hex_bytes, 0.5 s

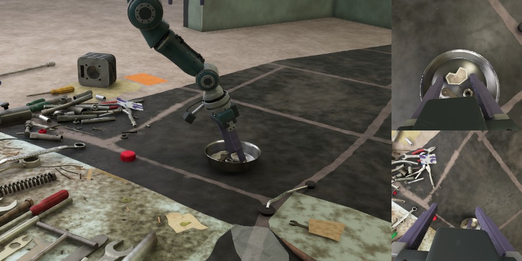R -22 239 1612, 0 100 0, 100 0 1, 80. L 121 591 1329, 37 93 9, 36 -5 -93, 57. Camera 624, 1 37 93, 100 -2 0

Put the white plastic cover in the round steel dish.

8008008008008008000007F87DE4698008008004A3
